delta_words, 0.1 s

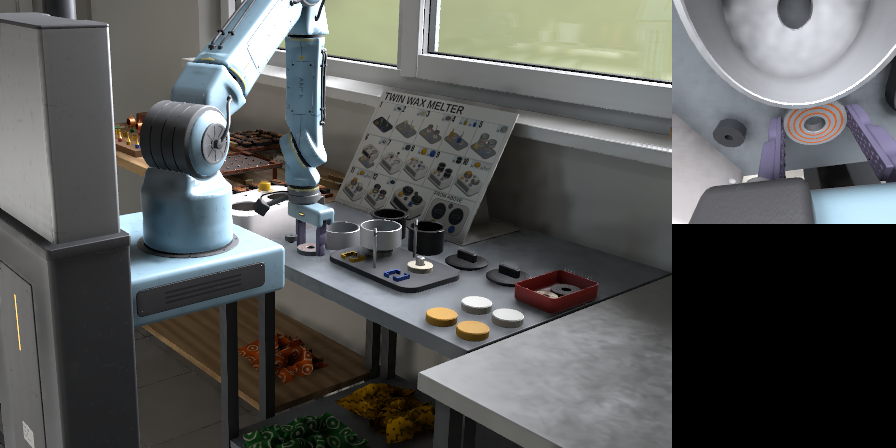R -56 542 1639, 0 100 0, 62 0 -78, 53. Base. Camera 556, 1 29 96, 100 -2 0

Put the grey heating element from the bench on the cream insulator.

R right 0 close 10
